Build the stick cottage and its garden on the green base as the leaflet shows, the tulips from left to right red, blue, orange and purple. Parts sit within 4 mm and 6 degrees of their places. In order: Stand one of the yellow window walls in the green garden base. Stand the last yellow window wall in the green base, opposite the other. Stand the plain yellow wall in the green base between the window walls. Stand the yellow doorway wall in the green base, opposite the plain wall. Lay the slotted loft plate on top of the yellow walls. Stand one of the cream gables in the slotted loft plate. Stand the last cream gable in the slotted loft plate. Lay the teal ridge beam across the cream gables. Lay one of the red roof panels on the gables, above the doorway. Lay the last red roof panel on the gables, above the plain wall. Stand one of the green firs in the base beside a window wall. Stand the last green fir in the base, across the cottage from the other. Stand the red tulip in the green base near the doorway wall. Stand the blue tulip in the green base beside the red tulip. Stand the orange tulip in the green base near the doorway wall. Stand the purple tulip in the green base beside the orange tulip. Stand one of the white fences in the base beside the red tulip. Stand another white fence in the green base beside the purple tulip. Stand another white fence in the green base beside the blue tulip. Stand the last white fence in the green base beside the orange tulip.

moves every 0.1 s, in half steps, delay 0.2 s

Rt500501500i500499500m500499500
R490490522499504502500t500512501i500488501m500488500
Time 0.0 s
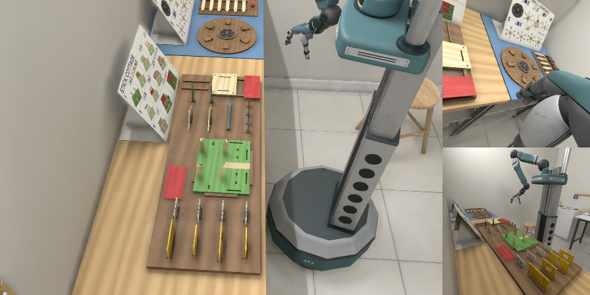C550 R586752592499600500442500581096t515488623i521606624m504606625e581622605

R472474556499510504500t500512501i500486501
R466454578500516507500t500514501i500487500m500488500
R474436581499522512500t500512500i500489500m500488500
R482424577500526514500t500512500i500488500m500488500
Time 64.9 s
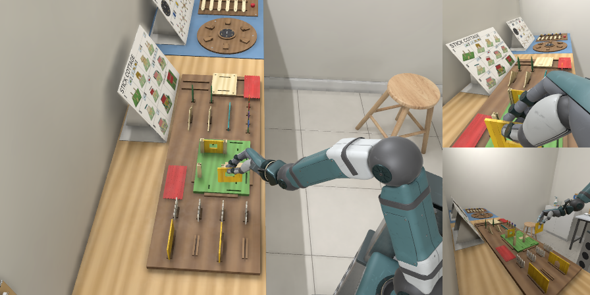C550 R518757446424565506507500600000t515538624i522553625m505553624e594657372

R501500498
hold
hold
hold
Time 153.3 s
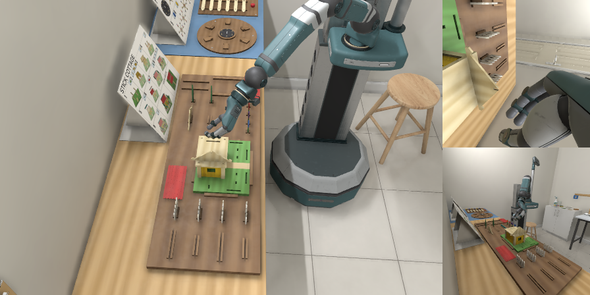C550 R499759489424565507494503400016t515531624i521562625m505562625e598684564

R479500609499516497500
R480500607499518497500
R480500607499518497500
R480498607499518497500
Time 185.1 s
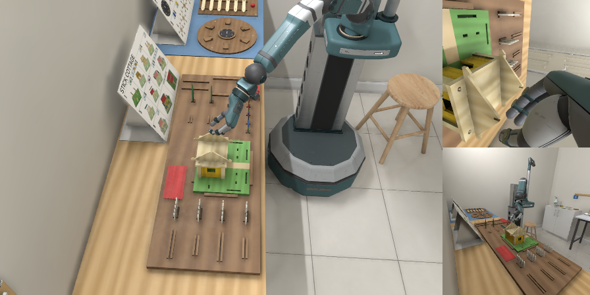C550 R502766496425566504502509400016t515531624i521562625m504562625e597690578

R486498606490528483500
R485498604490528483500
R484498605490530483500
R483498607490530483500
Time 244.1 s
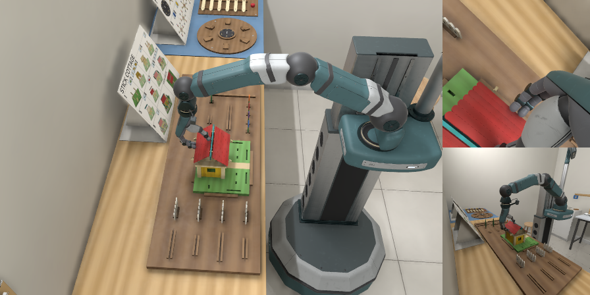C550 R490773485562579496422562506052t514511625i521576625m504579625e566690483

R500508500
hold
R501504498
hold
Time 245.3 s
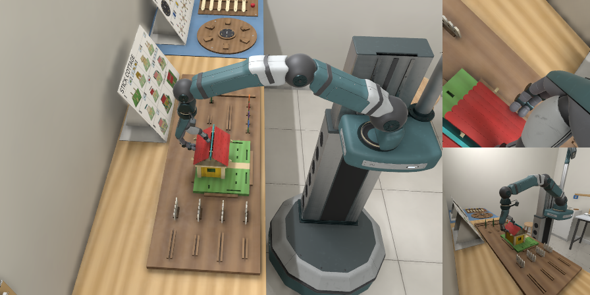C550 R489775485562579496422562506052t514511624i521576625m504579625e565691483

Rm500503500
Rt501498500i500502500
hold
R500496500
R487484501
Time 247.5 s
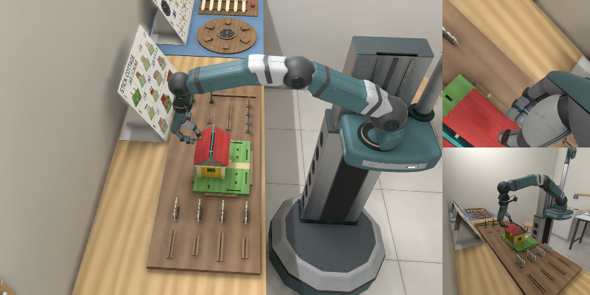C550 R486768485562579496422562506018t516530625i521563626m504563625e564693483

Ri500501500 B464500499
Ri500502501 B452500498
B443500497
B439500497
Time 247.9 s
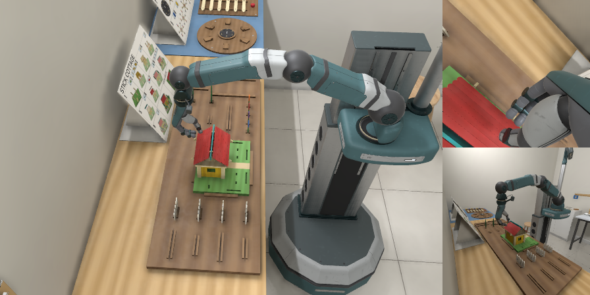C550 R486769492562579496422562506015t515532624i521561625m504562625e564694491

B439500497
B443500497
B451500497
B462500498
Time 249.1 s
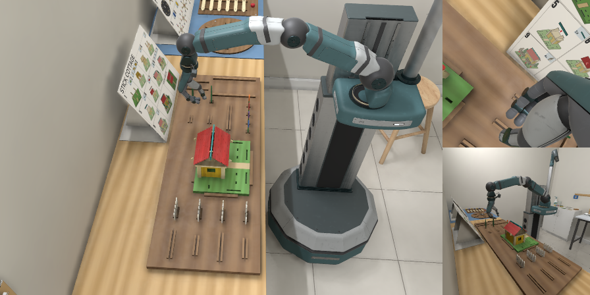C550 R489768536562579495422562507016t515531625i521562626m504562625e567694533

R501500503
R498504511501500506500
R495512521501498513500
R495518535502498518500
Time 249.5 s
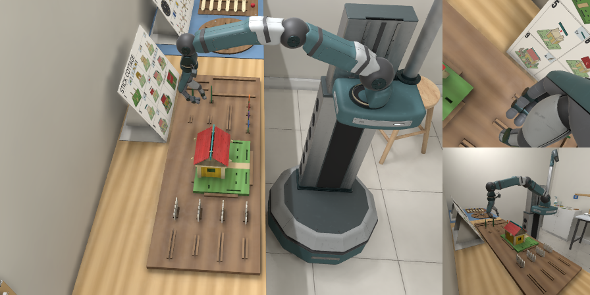C550 R489769536561579495421562507016t515531625i521562626m504562625e567694533

R495522547503498524500
R497524558506496531500
R506524567508496534500
R515520571510496536500
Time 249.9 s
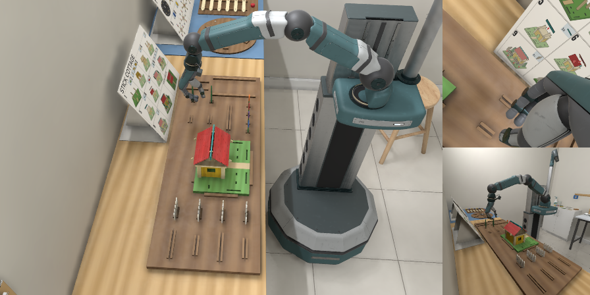C550 R487772543552585497415552506016t515532625i521562626m504562625e570688536

R522516571513496538500
R532512567514496536500
R538506562515496535500
R541500554516498530500
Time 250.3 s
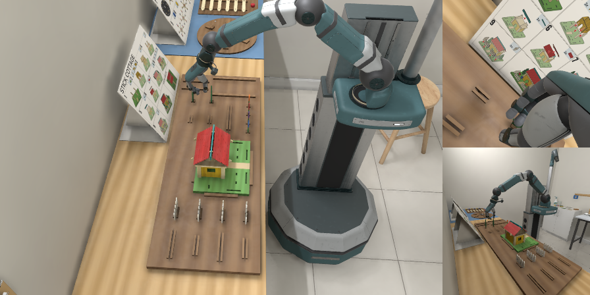C550 R489778559525597506403525506016t515532625i521562626m504562625e578677541

R540496544514498526500
R534496532511498520500
R523496523508500513500
R513498513
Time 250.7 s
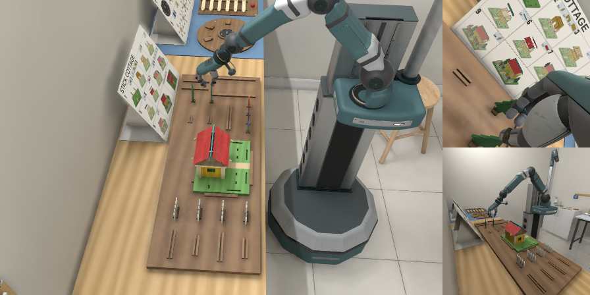C550 R497778569505599516400504506016t515532625i521562626m504562625e587668543

R505500506502500501500
hold
hold
hold
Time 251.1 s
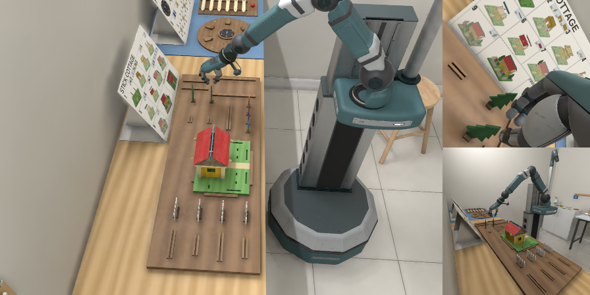C550 R499777571501598519400500506016t515532625i521562626m504562625e590666544

R500522500
R498542499
R498550499
R500546500
R502544501
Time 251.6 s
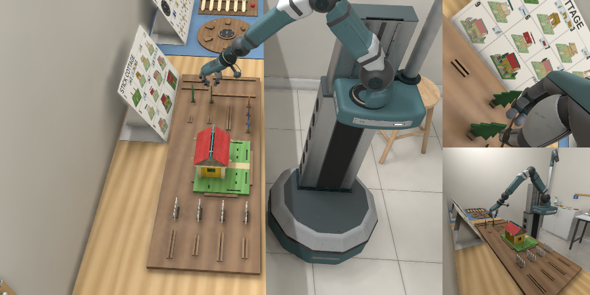C550 R499782571501598519400500506016t515532625i521562626m504562625e588668544

R500542500
R500528500
hold
hold
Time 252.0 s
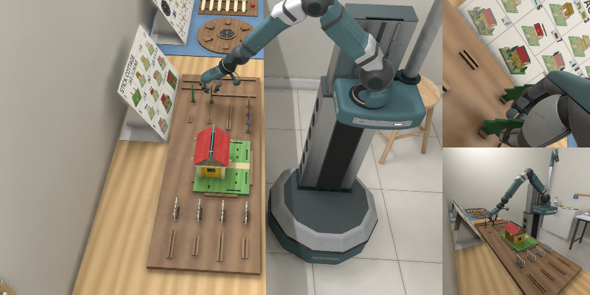C550 R499790572501598519400500506016t515532625i521562626m504562625e583673546

hold
Rt500506500i500494500m500495500
hold
Rt500507500i500494500m500495500
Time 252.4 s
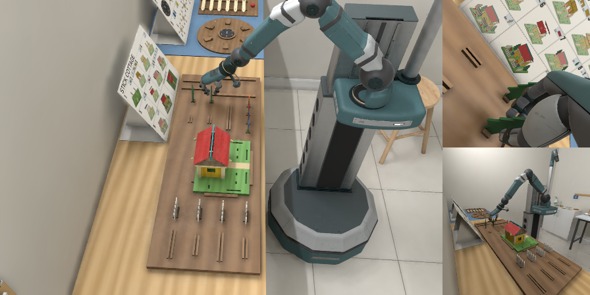C550 R499792571501598519400500506015t515532625i521562626m504562625e583674546

Rt500506500i500494500m500495500
R500498500t500506500i500494500m500495500
R500488500t500502499i500498499
R504474498t501507498i500495498m500499499
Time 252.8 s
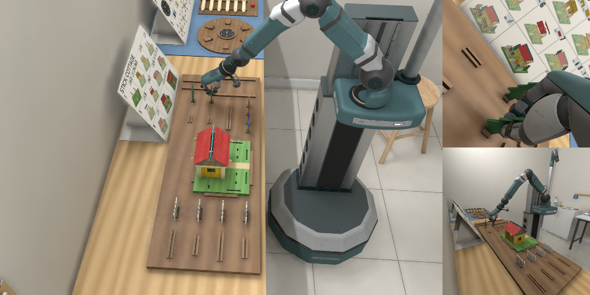C550 R499792571501598519400500506002t515539625i521555626m504555626e583674546

R527464492t501512496i499493497m500498498
R554462484t502517494i499494497m500497498
R576464477i500495497
R586468474i500496497
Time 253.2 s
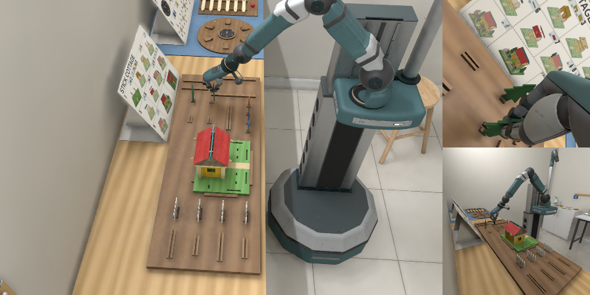C550 R501788571501598519400500506000t514538625i521551626m504555626e586670545

R588470473t503515495m501496498
R588470473
R590468471i499491496
R586472474
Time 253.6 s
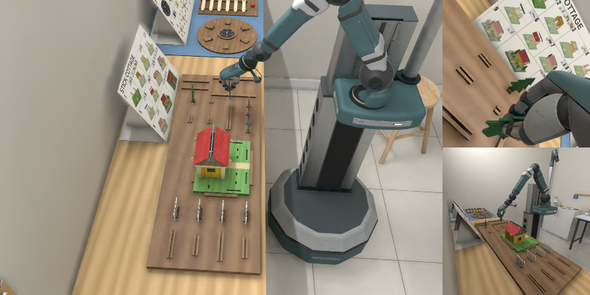C550 R520780565500598519400499506000t515540625i521554626m504555626e598659541

R554482484
hold
hold
hold
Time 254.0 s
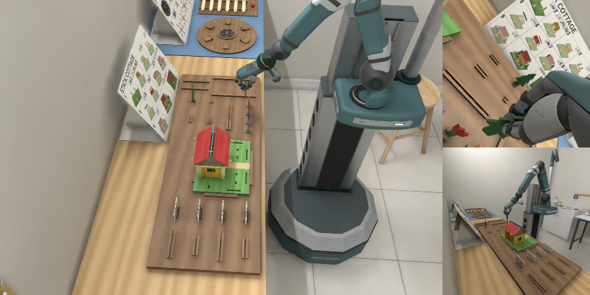C550 R534775560500598519400499506000t515540625i521554626m504555626e611652537

hold
B505500500
R500500500 B513500500
B523500500
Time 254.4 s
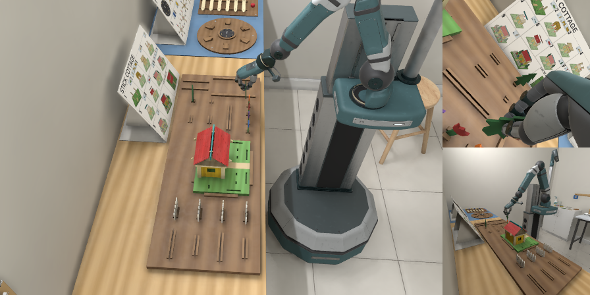C550 R534775560501598519400500506000t515540625i521554626m504555626e611652537

B532500501
B541500501
B548500501
B555500502
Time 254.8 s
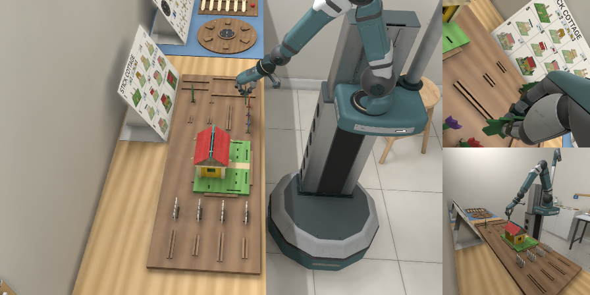C550 R533775550501598519400500506000t515540625i521554626m504555626e611652529

B561500502
B567500502
B570500501
B572500502
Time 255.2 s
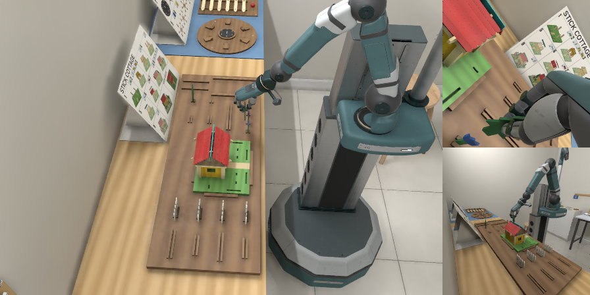C550 R532775526501598519400500506000t515540625i521554626m504555626e609652506

B573500502
B573500502
B571500501
B568500501
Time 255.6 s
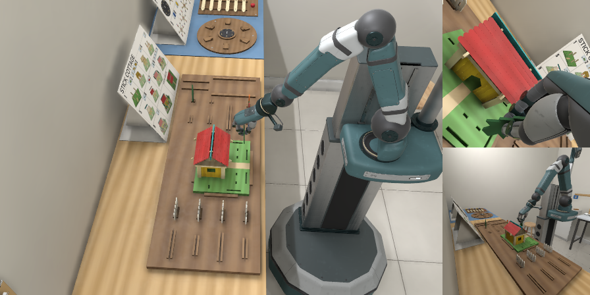C550 R530775496501598519400500505000t515540625i521554626m504555626e608652477

B563500501
B558500501
B551500501
B543500501
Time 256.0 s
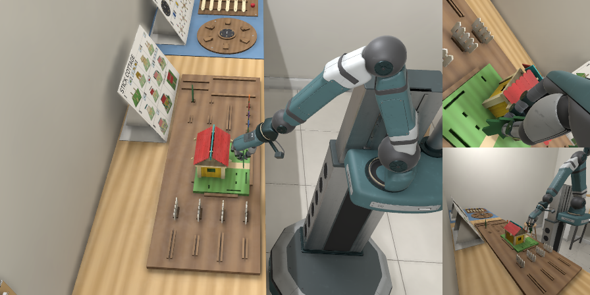C550 R528775468501598519400500505000t515540625i521554626m504555626e606652448

B535500501
B526500501
B516500500
hold
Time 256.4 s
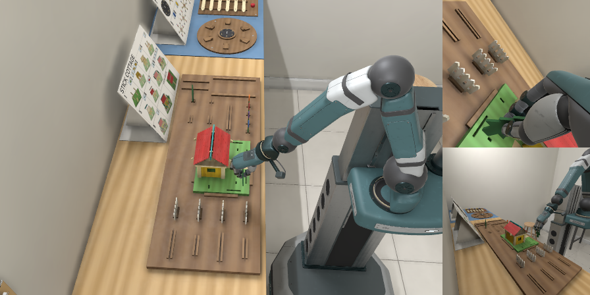C550 R527775452501598519400500505000t515540625i521554626m504555626e605652429

hold
hold
hold
hold
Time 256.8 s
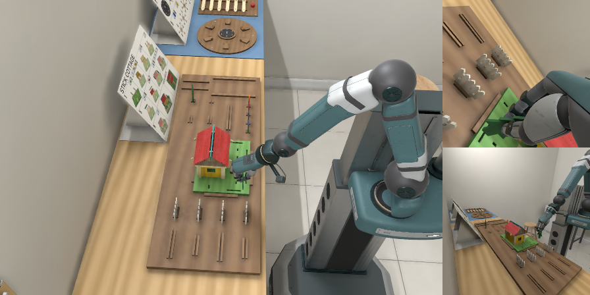C550 R527775448501598519400500505000t515540625i521554626m504555626e605652425

R496500502
R477504509
R445512521501500503500
R414520531501502506500
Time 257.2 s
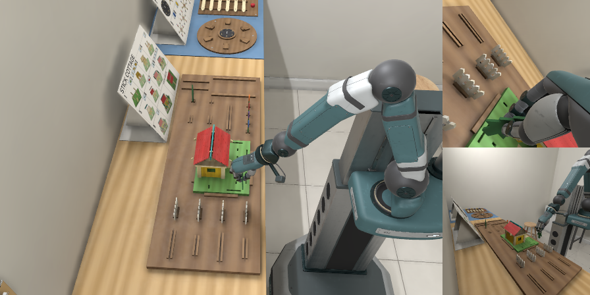C550 R526775448501598519400500505000t515540625i521554626m504555626e605652425

R396528539501502506500
R396532539501502506500i499491497m500495497
R414530531503500507500
R443522519
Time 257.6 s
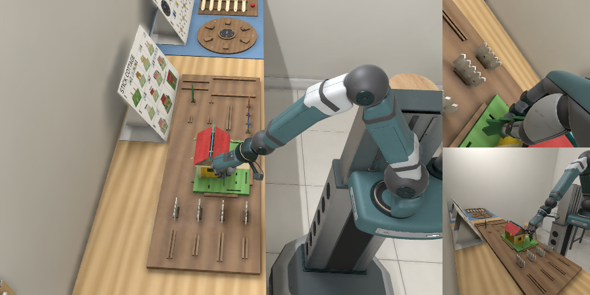C550 R508780455499598519400498506000t515540625i521554626m504555625e593658429

R474510509
hold
hold
hold
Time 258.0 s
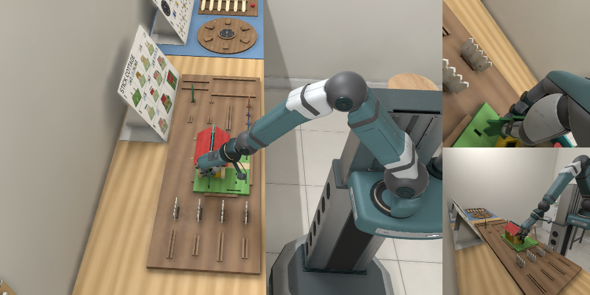C550 R498784459497598520400495506000t515540625i521554626m504555625e584666433

R498508499497504501500
R498516499496506499500
R499520497496504499500
R501518498
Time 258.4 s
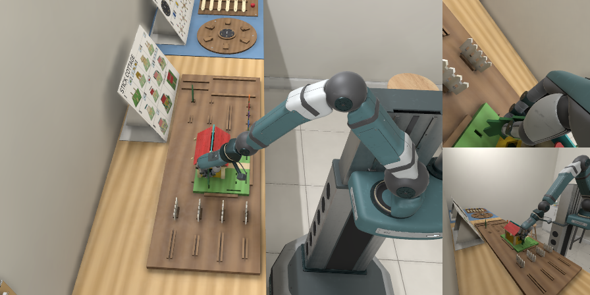C550 R498785458497598519400495508000t515540625i521554626m504555625e583666433

R501512498
hold
hold
hold
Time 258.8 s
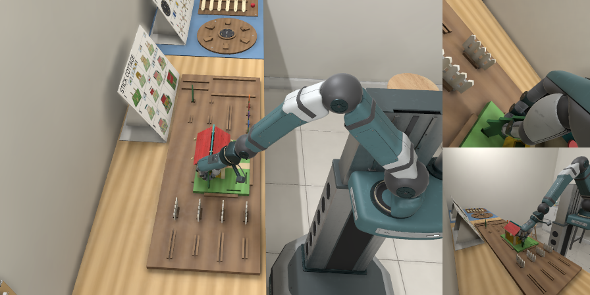C550 R498788458497598518401495509000t515540625i521554626m504555625e581668433

R500500500
R499504502498500499500
R499506502
R500506500
R500506500500500500500
R500506500
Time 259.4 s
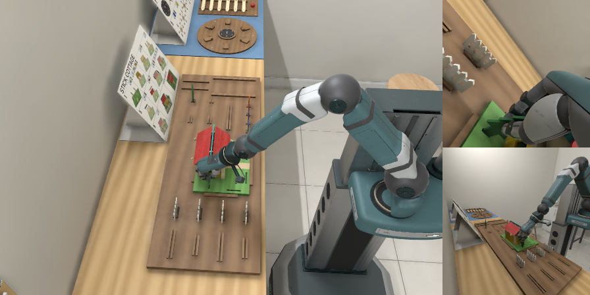C550 R498789458498598518401496509000t515540625i521554626m504555625e581669433

R500504500
hold
hold
R500502500503498499500
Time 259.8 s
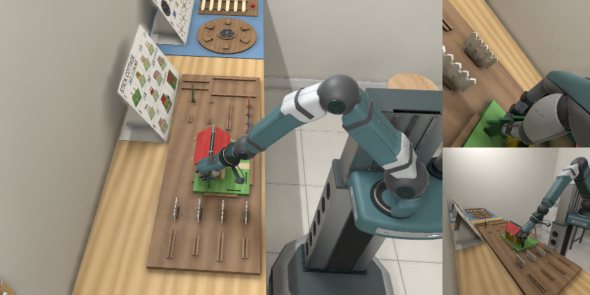C550 R498790458498598518400496509000t515540625i521554626m504555625e580669434

R500506500503496499500
R500506500504494501500
R500506500504494501500
R502504501503496499500t500513495m500496498
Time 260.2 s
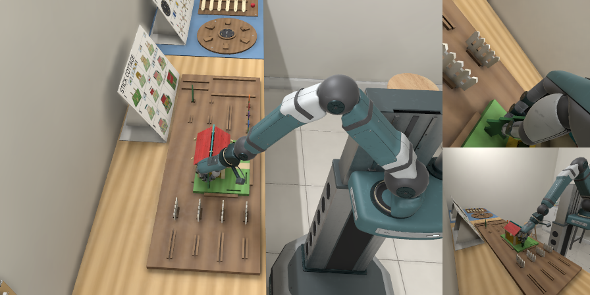C550 R498791458498598519400496507000t515540625i521554626m504555625e580670434

hold
hold
hold
Rt500506498i500495498m500498499
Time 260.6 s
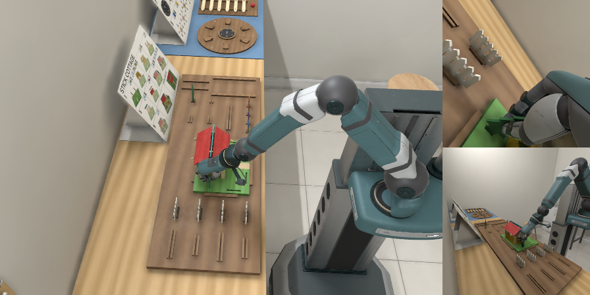C550 R498791458497598521400496505000t515540624i521554626m504555625e579670434

Rt501500500i500499500m500499500
Rt500498500i500502500m500502500
R500500500t500496500i500504500m500504500
Rt500492499i500509499m500509499
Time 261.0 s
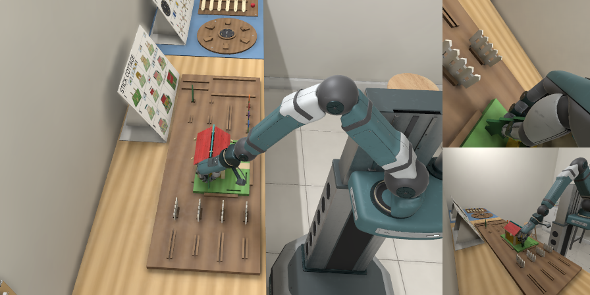C550 R498791458497598521400496505002t515539625i521555626m504556625e579670434

Rm500506500
Ri500504500m500502500
Rt500499500
R500488500i500499500
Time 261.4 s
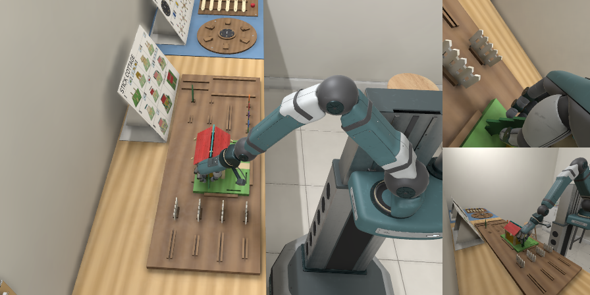C550 R498791458497598521400496505016t515532624i521563625m504563625e579670434

R500466500
R500448500
R500442500
R498444496498500499500
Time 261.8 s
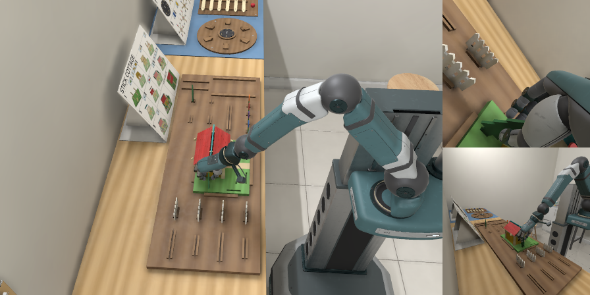C550 R498787458497598521400496505016t515531624i521562625m504562625e581668433

R490442490496502499500
R469452474490506500500
R445474453483510503500
R426496438478514504500
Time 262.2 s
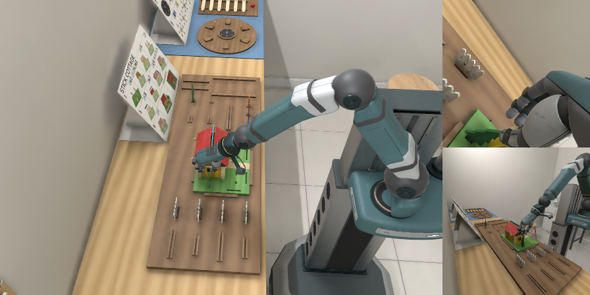C550 R497777457497598520400496506016t515531624i521562625m504562625e587663431

R419502431476516503500
R436500445481512504500
R468500469489506502500
R492500490
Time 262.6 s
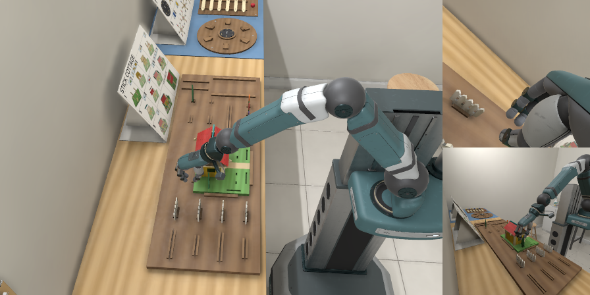C550 R482773444497600504401496516016t515531624i521562625m504562625e581667428

hold
hold
R500500500500500500500 B499500501
B495500500
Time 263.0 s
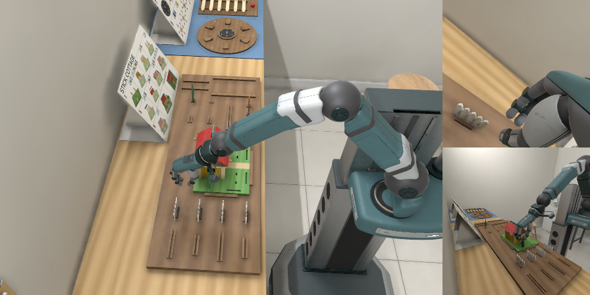C550 R479773442496600501402496518016t515531624i521562625m504562625e579668427

B489500500
B482500499
B476500499
B470500499
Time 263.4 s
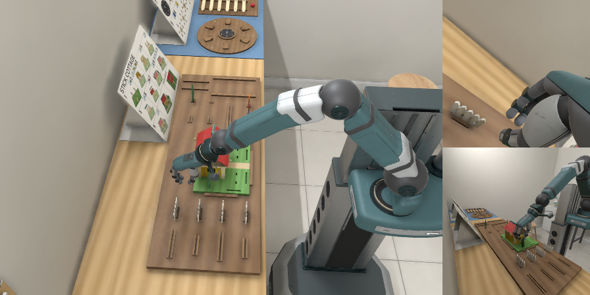C550 R479773444496600501402496518016t515531624i521562625m504562625e579668429

B464500499
B458500499
B453500499
B449500498
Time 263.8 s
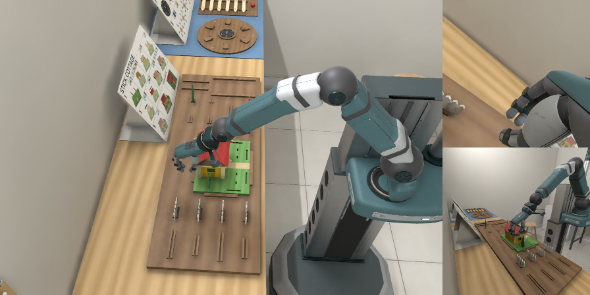C550 R480773458496600501402496518016t515531624i521562625m504562625e580668441

B444500498
B440500498
B435500498
B432500498
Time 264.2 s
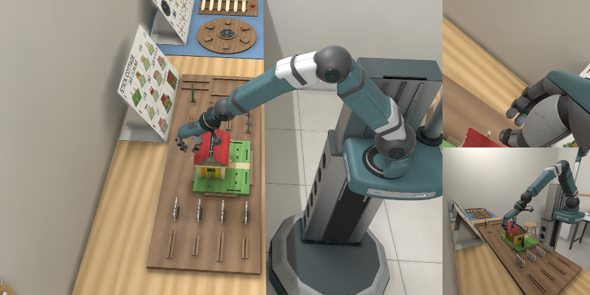C550 R481773477496600501402496519016t515531624i521562625m504562625e581668462

B430500498
B428500498
B426500498
B424500498
